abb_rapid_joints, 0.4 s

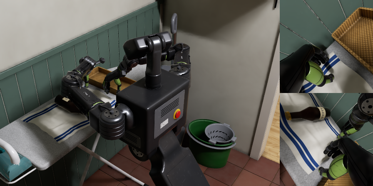R joints 82 59 -81 129 64 -67 44, 422 -151 945, -1 0 -100, 87 50 -1, 40, tips 15 19 124, 21 74 125, 4 74 125, -12 75 122, -28 77 110. L joints 93 -8 -102 53 67 -61 64, 620 -112 917, 0 -1 -100, -99 12 0, 40, tips 15 -20 125, 21 -74 125, 4 -74 126, -12 -75 122, -28 -77 110. Torso joints 386. Base. Camera -701 904 1947, 55 -63 -55, -75 -66 0
T_ROB_R: MoveAbsJ [81.8,59.2,-80.8,129.4,63.5,-66.7,44.3], vmax, fine, tool0;
T_ROB_R: g_MoveTo 39.9;
T_ROB_R: Set_thumb [15.1,19.4,124.1];
T_ROB_R: Set_index [21.0,74.1,125.2];
T_ROB_R: Set_middle [4.1,74.4,125.2];
T_ROB_R: Set_ring [-12.4,75.2,121.8];
T_ROB_R: Set_little [-27.6,77.3,109.7];
T_ROB_L: MoveAbsJ [92.6,-7.5,-102.3,53.0,66.7,-60.9,63.8], vmax, fine, tool0;
T_ROB_L: g_MoveTo 39.6;
T_ROB_L: Set_thumb [14.5,-19.7,124.5];
T_ROB_L: Set_index [21.1,-74.4,125.2];
T_ROB_L: Set_middle [4.3,-74.2,125.6];
T_ROB_L: Set_ring [-12.5,-75.1,122.1];
T_ROB_L: Set_little [-27.8,-77.0,109.5];
Set_torso [385.5];
Set_base [0.0,0.0,0.0];

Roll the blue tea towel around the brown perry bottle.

T_ROB_R: MoveAbsJ [80.6,57.6,-81.4,129.8,59.7,-68.4,49.8], vmax, fine, tool0;
T_ROB_R: g_MoveTo 40.0;
T_ROB_R: Set_thumb [15.3,19.7,124.2];
T_ROB_R: Set_index [20.9,74.7,125.5];
T_ROB_R: Set_middle [4.1,74.6,125.2];
T_ROB_R: Set_ring [-12.5,75.0,121.7];
T_ROB_R: Set_little [-27.5,77.2,109.7];
T_ROB_L: MoveAbsJ [92.0,-8.2,-102.4,51.5,66.6,-60.3,63.1], vmax, fine, tool0;
T_ROB_L: g_MoveTo 39.7;
T_ROB_L: Set_thumb [14.6,-19.3,124.6];
T_ROB_L: Set_index [21.1,-74.3,125.7];
T_ROB_L: Set_middle [4.3,-74.4,125.7];
T_ROB_L: Set_ring [-12.5,-75.0,122.0];
T_ROB_L: Set_little [-27.8,-76.8,109.5];
Set_base [0.0,0.1,0.0];
